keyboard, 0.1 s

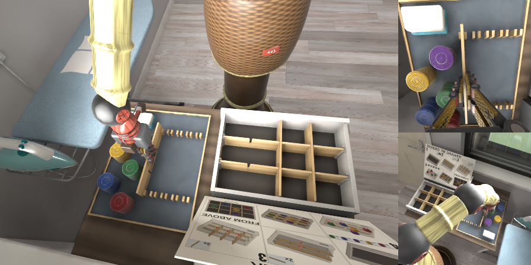R -240 666 286, 0 100 0, 98 0 -18, 5. Camera 728, -9 87 48, 99 11 0

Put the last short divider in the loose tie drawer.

> r9 x5
